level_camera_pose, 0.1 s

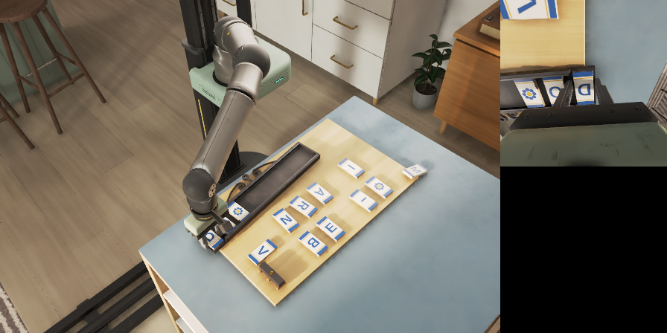R -180 1060 688, 0 100 0, -69 0 -72, 43. Base. Camera 1091, -5 75 66, 100 7 0
R455765422500600500431500428043 B500500500

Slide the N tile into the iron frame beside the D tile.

R454765424
